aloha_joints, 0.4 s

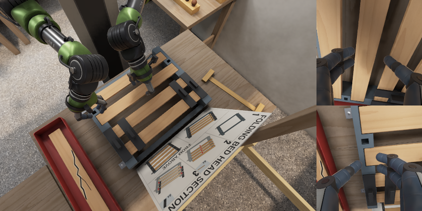R joints -23 -4 98 -39 -98 -87, 429 -146 119, 0 2 -100, -27 96 2, 25, tips 0 -22 145, 12 20 147, -12 21 146. L joints -36 -11 103 -32 -70 -118, 393 58 104, -1 -4 -100, 94 35 -3, 53, tips 0 35 145, 12 -34 146, -12 -34 147. Torso joints 770. Base. Camera 707 -34 724, -32 18 -93, 42 91 4
[-0.622, -0.200, 1.801, -0.566, -1.218, -2.057, 0.42, 0.000, 0.035, 0.145, 0.012, -0.034, 0.146, -0.012, -0.034, 0.147, -0.398, -0.067, 1.715, -0.681, -1.706, -1.519, 0.20, 0.000, -0.022, 0.145, 0.012, 0.020, 0.147, -0.012, 0.021, 0.146, 0.770, 0.000, 0.000, 0.000]

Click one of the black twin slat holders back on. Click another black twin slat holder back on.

[-0.522, -0.160, 1.790, -0.615, -1.390, -1.867, 0.42, 0.000, 0.035, 0.145, 0.012, -0.034, 0.147, -0.012, -0.035, 0.147, -0.417, 0.028, 1.611, -0.667, -1.711, -1.497, 0.21, 0.000, -0.022, 0.146, 0.012, 0.021, 0.147, -0.012, 0.021, 0.147, 0.770, 0.000, 0.000, 0.000]
